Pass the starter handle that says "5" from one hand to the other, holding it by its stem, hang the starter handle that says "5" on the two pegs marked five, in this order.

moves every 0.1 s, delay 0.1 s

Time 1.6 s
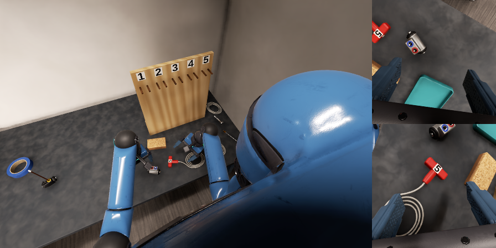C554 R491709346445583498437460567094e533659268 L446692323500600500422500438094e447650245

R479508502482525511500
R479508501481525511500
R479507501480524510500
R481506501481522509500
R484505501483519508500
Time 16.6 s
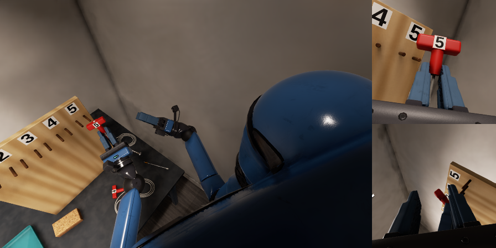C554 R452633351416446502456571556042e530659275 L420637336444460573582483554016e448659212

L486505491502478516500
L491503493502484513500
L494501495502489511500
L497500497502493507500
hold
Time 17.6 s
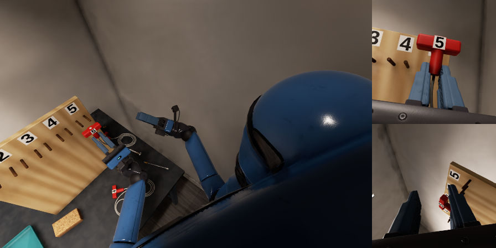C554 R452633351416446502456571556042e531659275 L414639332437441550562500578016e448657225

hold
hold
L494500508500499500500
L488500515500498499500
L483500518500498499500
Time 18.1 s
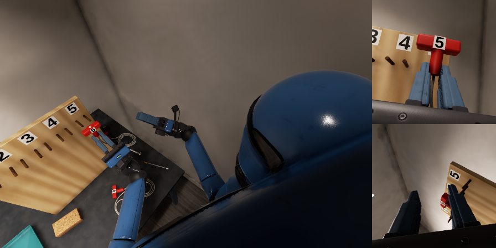C554 R452633351416446502456571556042e531659276 L412639335436441549561499579016e448656229

L482501519
L482502517499499500500
L483501513
L485501510
L488501509
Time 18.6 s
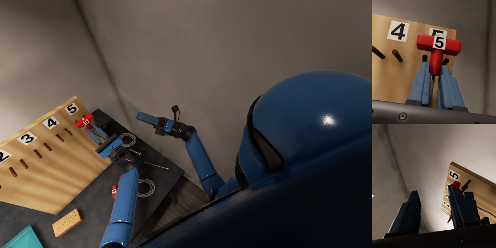C554 R452633351416446502456571556042e531659275 L402640344435441548560500580016e445653239

L490501507
L492501506
L494502505
L496503503
L498503501
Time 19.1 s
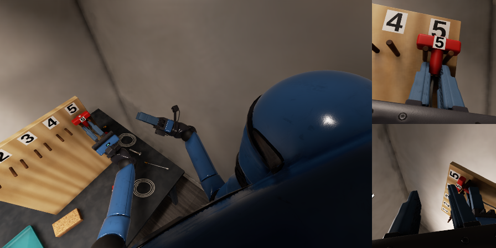C554 R452633351416446502456571555042e531659275 L398641347435441548560500580016e444651243

L499503500
hold
hold
hold
hold
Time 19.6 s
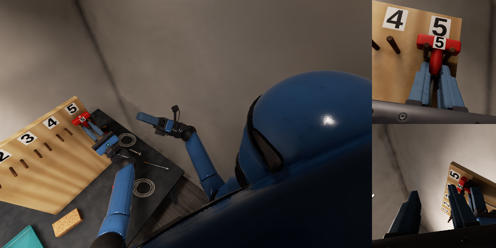C554 R452633351416446502456571556042e531659275 L398642347435441548560500580016e444650244

L500501500500500500526
hold
hold
hold
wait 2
L501499499
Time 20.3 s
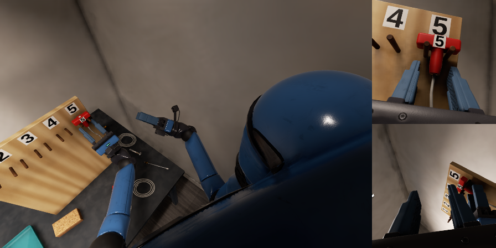C554 R452633351416446502456571556042e531659275 L398642347435441548560500580042e444650244

L506500495
L511502491
L518503486
L524503482
L526504481
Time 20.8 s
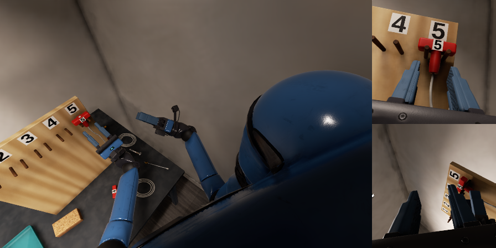C554 R452633351416446502456571555042e531659275 L405644341435441548560500580042e447653237

L525504482
L520503485
L514502489
L507501494
hold
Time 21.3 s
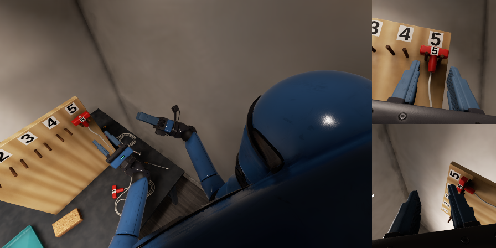C554 R452633351416446502456571556042e531659275 L415645334435441548560500580042e449656230

hold
hold
hold
hold
hold
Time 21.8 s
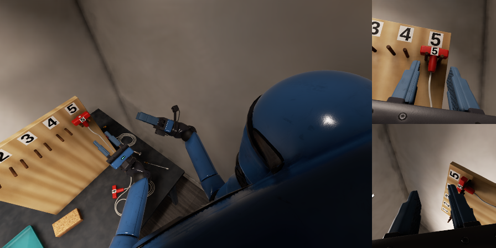C554 R452633351416446502456571556042e531659275 L415645334435441548560500580042e449656230

hold
hold
hold
hold
hold
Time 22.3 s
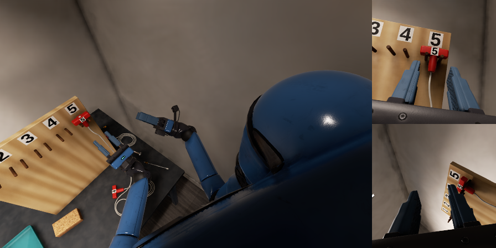C554 R452633351416446502456571556042e531659275 L415645334435441548560500580042e449656230

done
